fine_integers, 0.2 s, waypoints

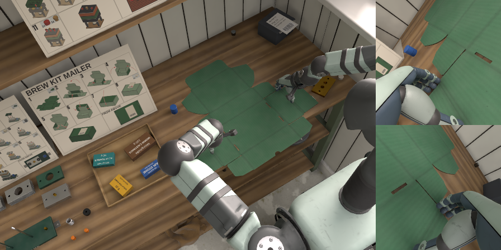R 560 -257 867, -11 0 -99, 99 6 -11, 69, tips 13 -2 105, 18 81 105, 4 80 106, -10 81 102. L 540 124 866, -10 0 -99, -99 -6 10, 70, tips 12 2 105, 17 -81 105, 4 -79 105, -10 -81 102. Base. Camera -25 348 2030, 50 -15 -85, -48 -87 -13
56018,-25653,86706,-20993,-22271,1092,6934,1270,-163,10451,1751,8053,10510,379,8010,10556,-1029,8131,10211,54047,12408,86611,22391,-21047,-1195,6954,1249,193,10454,1740,-8093,10541,368,-7949,10528,-1030,-8096,10203,0,0,0

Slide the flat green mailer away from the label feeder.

53762,-25524,86524,-20826,-22289,1226,6880,1274,-184,10447,1803,8044,10542,362,7956,10486,-1032,8112,10213,51081,12386,86256,22430,-20824,-1368,6803,1277,160,10491,1745,-8103,10570,271,-7751,10629,-1035,-8126,10206,2,2,3
